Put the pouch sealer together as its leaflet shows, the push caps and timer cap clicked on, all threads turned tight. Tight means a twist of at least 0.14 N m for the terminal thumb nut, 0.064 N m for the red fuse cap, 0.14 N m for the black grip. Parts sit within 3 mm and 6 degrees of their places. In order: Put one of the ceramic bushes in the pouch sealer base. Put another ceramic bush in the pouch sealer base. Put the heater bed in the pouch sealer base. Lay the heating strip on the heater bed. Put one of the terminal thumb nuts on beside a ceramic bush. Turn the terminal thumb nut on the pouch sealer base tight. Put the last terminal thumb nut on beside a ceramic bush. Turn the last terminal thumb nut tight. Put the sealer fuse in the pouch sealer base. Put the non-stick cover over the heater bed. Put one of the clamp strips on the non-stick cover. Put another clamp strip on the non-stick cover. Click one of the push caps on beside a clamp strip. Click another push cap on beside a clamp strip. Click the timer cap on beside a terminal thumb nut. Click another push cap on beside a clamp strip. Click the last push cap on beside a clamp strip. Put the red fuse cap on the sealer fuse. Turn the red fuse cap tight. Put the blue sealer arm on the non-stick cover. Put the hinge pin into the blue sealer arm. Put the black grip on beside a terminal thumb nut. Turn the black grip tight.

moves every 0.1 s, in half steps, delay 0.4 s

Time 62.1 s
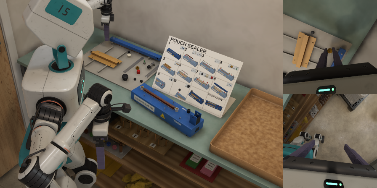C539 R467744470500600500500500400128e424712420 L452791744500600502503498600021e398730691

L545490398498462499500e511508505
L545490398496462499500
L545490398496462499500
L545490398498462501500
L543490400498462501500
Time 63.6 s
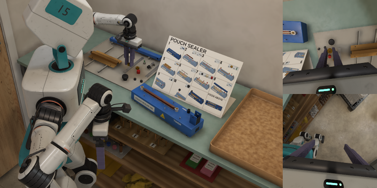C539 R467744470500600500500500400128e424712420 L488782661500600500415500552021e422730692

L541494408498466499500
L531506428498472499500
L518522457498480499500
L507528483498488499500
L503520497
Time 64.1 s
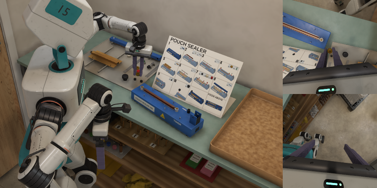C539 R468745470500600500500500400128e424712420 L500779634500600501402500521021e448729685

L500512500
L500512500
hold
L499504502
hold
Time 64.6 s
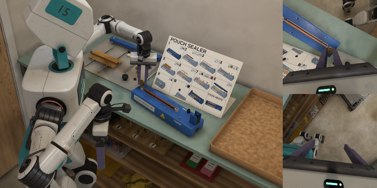C539 R467744470500600500500500400128e424712420 L505783623500600500400500504021e457730680

L500500500
hold
L500502500
L500506500
L500510500
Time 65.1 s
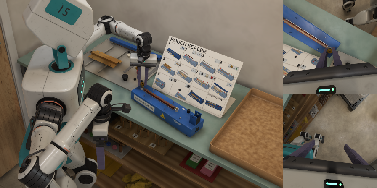C539 R467744470500600500500500400128e424712420 L505785623500600500400500505021e457730680

L500512500
L500508500
L500504500
hold
hold
L500502500500542500500
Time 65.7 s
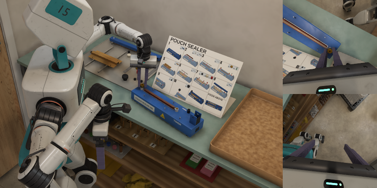C539 R467744470500600500500500400128e424712420 L505787623500600500400500505021e457731680

L500502500500586500500
L500502500501602498500
L500502500501602498500e502496501
L500502500500602500500
L500502500500602500500
L500502500500602500500
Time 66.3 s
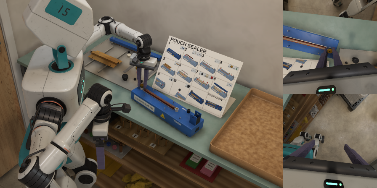C539 R467744470500600500500500400128e424712420 L505787623500600500411500545021e457732680

L502502501500602500500
L502502501500602500500
L500502500500602500500e499496502
L500502500500602500500
L501502498500602500500
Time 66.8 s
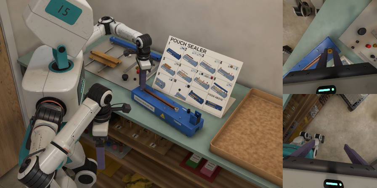C539 R467744470500600500500500400128e424712420 L505787623500600500487500599021e457732680

L501502498500602500500
L501502498500604500500
L501502498500604500500
L501502498500602500500
L501502498500602500500e499494502
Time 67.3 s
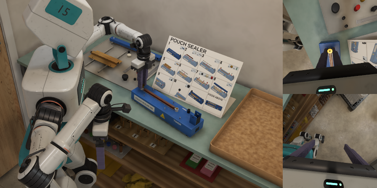C539 R467744470500600500500500400128e424712420 L505787624500600500574500567021e457732680

L501502498500602500500
L501502498500602500500
L501502498500602500500
L501502498500602500500
L501502498500602500500
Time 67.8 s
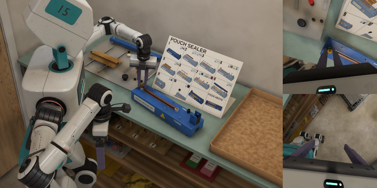C539 R467744470500600500500500400128e424712420 L505787624500600500597500475021e457732680

L500502500500604500500
L500502500500604500500
L500502500500602500500e500496500
L500500500500594500500
L500498500500558500500
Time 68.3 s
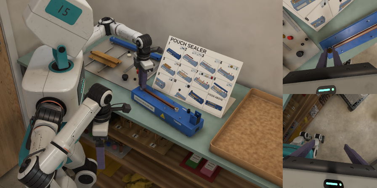C539 R467744470500600500500500400128e424712420 L505787624500600500534500406021e457733680

L500494500500520500500
hold
hold
L500494500500500500510
L500494500500500500507
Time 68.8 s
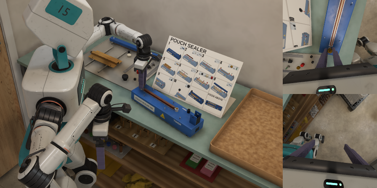C539 R468744470500600500500500400128e424712420 L505787623500600500461500408021e457733680

hold
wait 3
L498502499500492500500
L498502499500456500500
L500502500500416500500
L500500500499398502500
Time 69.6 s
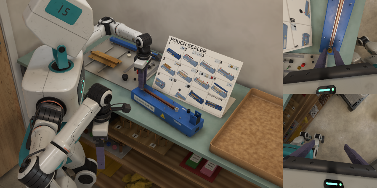C539 R467744470500600500500500400128e424712420 L505786623500600500461500408028e457732680

L500500500499394502500
L500502500500394500500e500496500
L500502500500396500500
L500500500500396500500
L500500500500394500500
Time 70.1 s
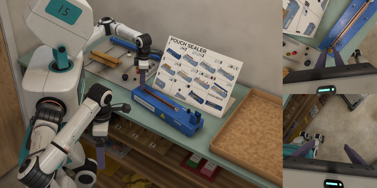C539 R467744470500600500500500400128e424712420 L505787623500600500513500401028e457733680

L500500500500394500500
L500500500500394500500e499492502
L500500500500394500500
L500500500500394500500
L500502500500396500500
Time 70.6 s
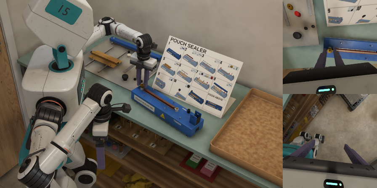C539 R467744470500600500500500400128e424712419 L505787623500600500591500458028e457732680

L500502500500396500500
L500500500500394500500
L500500500501394498500
L500502500501394498500e497494503
L500502500500394500500
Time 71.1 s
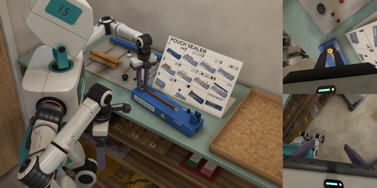C539 R467744470500600500500500400128e424712420 L505787623500600500584500554028e457732680

L500500500500396500500
L500500500500396500500
L500500500500394500500
L500500500500394500500
L500500500500394500500e499494502
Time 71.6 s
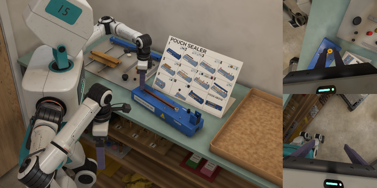C539 R467744470500600500500500400128e424712419 L505787623500600500499500600028e457731680

L500502500500396500500
L500502500500396500500
L500502500500402500500
L500500500500438500500
hold
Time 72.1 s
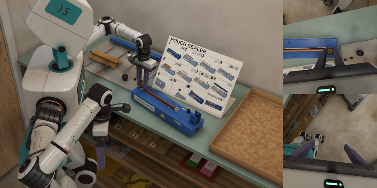C539 R467744470500600500500500400128e424712419 L505787623500600500415500553028e457731680

hold
hold
L500500500500500500485
hold
hold
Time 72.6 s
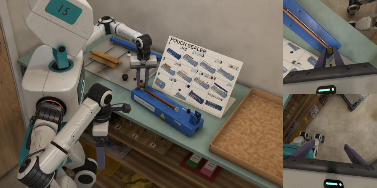C539 R467744470500600500500500400128e424712419 L505788623500600500401500488028e457731680

hold
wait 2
L500500500500524500500
L500500500500566500500
L500500500500596500504e499496502
L500500500500604500500
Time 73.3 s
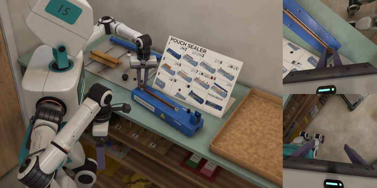C539 R467744470500600500500500400128e424712419 L505788623500600500401500488020e457731680

L500500500500606500500
L500500500500606500500
L500500500500606500500
L500500500500606500500
L500500500500606500500e502494501
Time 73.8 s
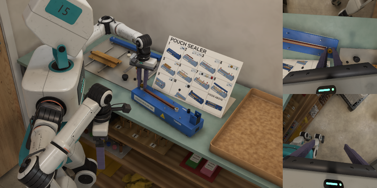C539 R467744470500600500500500400128e424712419 L505788623500600500413500549020e457731680

L500500500500604500500
L500500500500604500500
L500500500500606500500
L500500500500606500500
L501500498500606500500
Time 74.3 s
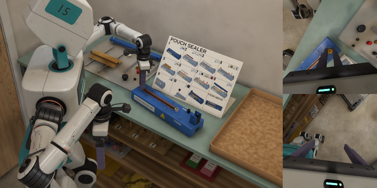C539 R467744470500600500500500400128e424712419 L505788623500600500496500600020e457731680

L501500498500606500500
L501500498500606500500
L500500500500606500500e499494502
L500500500500606500500
L500500500500604500500
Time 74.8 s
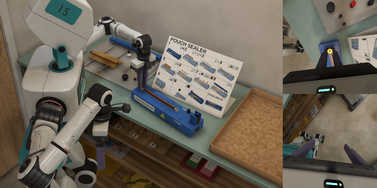C539 R467744470500600500500500400128e424712420 L505788624500600500582500557020e457732680

L500500500500604500500
L500500500500606500500
L500500500500606500500
L502500501500606500500
L502500501500606500500e499494502
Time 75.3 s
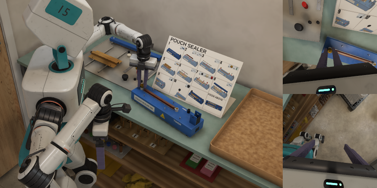C539 R467744470500600500500500400128e424712420 L505788623500600500592500462020e457732680

L502500501500606500500
L502500501500604500500
L502500501501580498500
L502500499501538498500
L501500498500510500500
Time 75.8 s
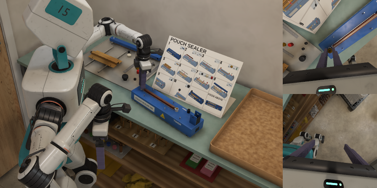C539 R467744470500600500500500400128e424712420 L505788623500600500516500401020e457732680

hold
hold
L501500498500500500510
L501500498500500500509
hold
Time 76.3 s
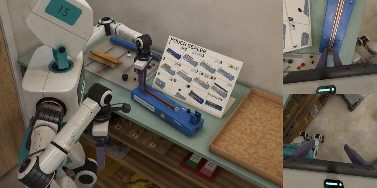C539 R467744470500600500500500400128e424712420 L505788624500600500460500408020e457733680

hold
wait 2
L499500502500474500500
L499500502500432500500
L500500500500404500500
L500500500500396500500
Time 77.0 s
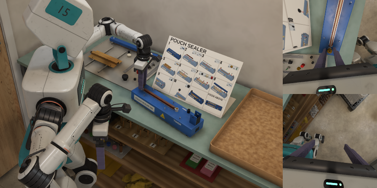C539 R467744470500600500500500400128e424712420 L505788623500600500460500408029e457733680

L500500500500394500500e500496500
L500500500500394500500
L500500500500396500500
L500500500500396500500
L500500500500394500500e499492502
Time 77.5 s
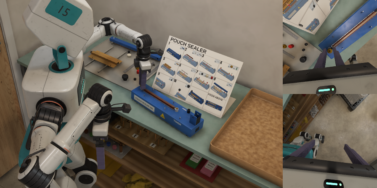C539 R467744470500600500500500400128e424712420 L505788623500600500532500405029e457733680

L500500500500394500500
L500500500500394500500
L500500500498394499500
L500500500500394500500
L500500500500396500500
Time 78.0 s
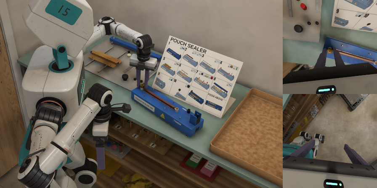C539 R467745470500600500500500400128e424712420 L505788623500600500597500477029e457732680

L500500500500396500500
L500500500500394500500
L500500500500394500500e499492502
L500500500500394500500
L500500500500394500500
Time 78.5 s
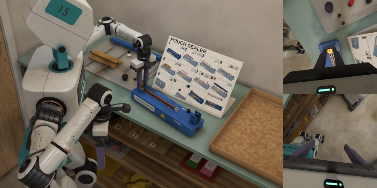C539 R468744470500600500500500400128e424712420 L505788623500600500572500570029e457732680

L500500500500396500500
L500500500500396500500
L500500500500394500500
L500500500500394500500
L500500500500394500500e502494501
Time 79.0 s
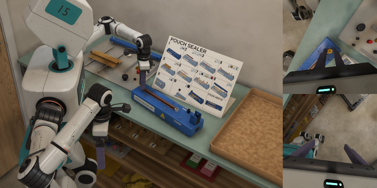C539 R467744470500600500500500400128e424712420 L505788623500600500479500598029e457731680

L500500500500396500500
L500500500500396500500
L500500500500418500500
L500500500499460502500
hold
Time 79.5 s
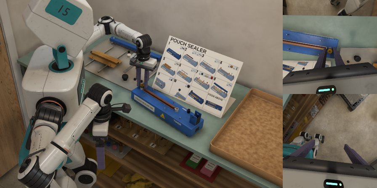C539 R467744470500600500500500400128e424712420 L505788623500600500406500535029e457731680

hold
hold
L500500500500502500484
hold
hold
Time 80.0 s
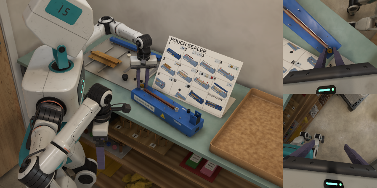C539 R467744470500600500500500400128e424712420 L505788624500600500401500488029e457731680

hold
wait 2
L500500500500524500500
L500500500501566498500
L500500500501594498500e502496501
L500500500500604500500
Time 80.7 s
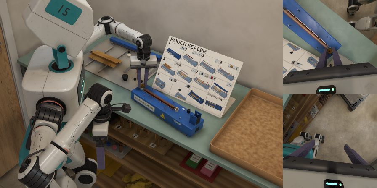C539 R467744470500600500500500400128e424712420 L505788624500600500401500489020e457731680

L500500500500606500500
L500500500500606500500
L500500500500606500500
L500500500500606500500
L500500500500604500500e499496502
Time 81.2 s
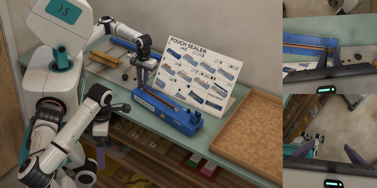C539 R467744470500600500500500400128e424712420 L505788624500600500418500558020e457731680

L500500500500604500500
L500500500500606500500
L500500500500606500500
L500500500500606500500
L500500500500606500500
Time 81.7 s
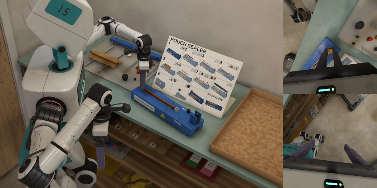C539 R467745470500600500500500400128e424712420 L505788623500600500505500600020e457732680

L500500500500606500500e499494502
L500500500500606500500
L500500500500604500500
L500500500500604500500
L500500500500606500500
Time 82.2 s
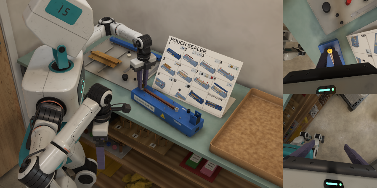C539 R467744470500600500500500400128e424712420 L505788623500600500587500549020e457733680

L500500500500606500500
L500500500500606500500
L500500500500606500500e500496500
L500500500500606500500
L500500500500606500500
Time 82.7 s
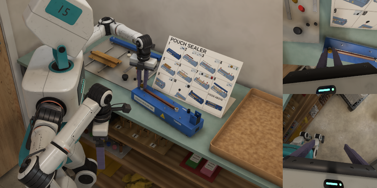C539 R467744470500600500500500400128e424712420 L505788623500600500588500452020e457732680

L500500500500604500500
L500500500500604500500
L500500500500582500500
L500500500500540500500
hold
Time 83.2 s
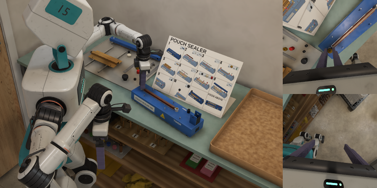C539 R467744470500600500500500400128e424712419 L505788623500600500507500400020e457733680

hold
L500500500500500500510
L500500500500500500508
hold
hold
L500500500500492500500
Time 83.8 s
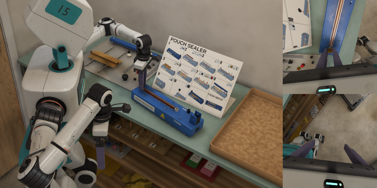C539 R467744470500600500500500400128e424712419 L505788624500600500460500408020e457733680

L500500500500454500500
L500500500500416500500e499492502
L500500500500398500500
L500498500500394500500
L500500500500394500500
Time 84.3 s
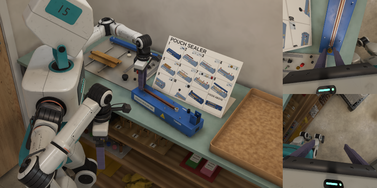C539 R467744470500600500500500400128e424712419 L505788624500600500467500406028e457733680

L500500500500394500500
L500500500498394499500
L500500500498396499500
L500500500500396500500e500496500
L500500500500394500500
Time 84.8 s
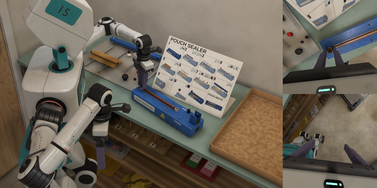C539 R467744470500600500500500400128e424712420 L505788623500600500559500419028e457733680

L500500500500394500500
L500502500500394500500
L500500500500394500500e499494502
L500500500498396499500
L500498500498396499500
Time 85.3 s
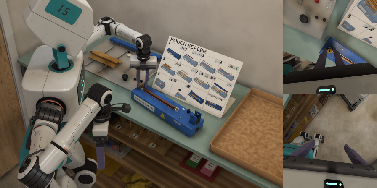C539 R467744470500600500500500400128e424712419 L505788623500600500600500507028e457732680

L500500500500394500500
L500500500500394500500
L500500500500394500500
L500500500500394500500e499494502
L500500500500396500500
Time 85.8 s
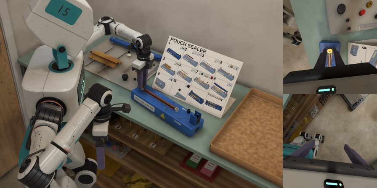C539 R467744470500600500500500400128e424712420 L505788624500600500548500588028e457732680

L500500500500396500500
L500500500500394500500
L500500500500394500500
L501500498500396500500e502496501
L500500500500396500500
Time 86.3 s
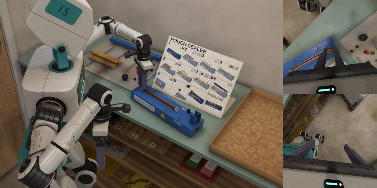C539 R467744470500600500500500400128e424712420 L505788624500600500451500587028e457731680

L500500500500402500500
L500500500500438500500
hold
hold
L500500500499500502500
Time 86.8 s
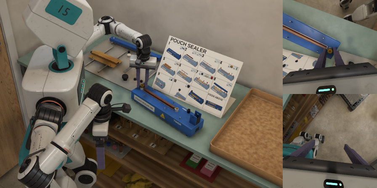C539 R467744470500600500500500400128e424712420 L505788623500600500400500506028e457731680

hold
hold
L500500500500500500485
hold
hold
